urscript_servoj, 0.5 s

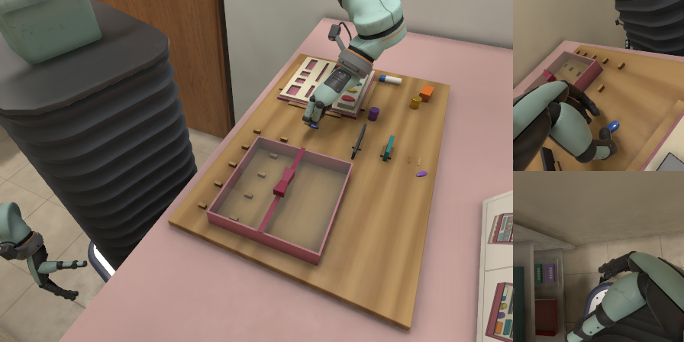R joints -28 13 -19 64 -143 1 -79, 136 -236 552, 67 57 -47, -5 -60 -80, 81, tips 13 -10 103, 18 89 104, 3 90 105. L joints 36 61 -53 84 131 -78 -51, 389 282 835, -19 1 -98, -3 100 1, 12, tips 14 -22 91, 14 -56 92, 5 -37 63. Torso joints 314. Base. Camera 661 -176 1255, -47 48 -74, 74 68 -2
servoj([-0.4802, 0.2222, -0.3363, 1.1224, -2.4922, 0.0155, -1.3720]) # right
rq_move(0) # right
set_thumb([0.013, -0.010, 0.103]) # right
set_index([0.018, 0.089, 0.104]) # right
set_middle([0.003, 0.090, 0.105]) # right
servoj([0.6288, 1.0701, -0.9172, 1.4720, 2.2906, -1.3566, -0.8936]) # left
rq_move(218) # left
set_thumb([0.014, -0.022, 0.091]) # left
set_index([0.014, -0.056, 0.092]) # left
set_middle([0.005, -0.037, 0.063]) # left
set_torso([0.314])
set_base([0.000, 0.000, 0.0000])

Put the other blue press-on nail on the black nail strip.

servoj([0.5941, 1.0431, -0.9226, 1.4525, 2.2530, -1.3271, -0.9247]) # left
rq_move(217) # left
set_thumb([0.014, -0.021, 0.091]) # left
set_index([0.014, -0.055, 0.092]) # left
set_middle([0.005, -0.037, 0.062]) # left
set_base([0.000, 0.000, -0.0002])
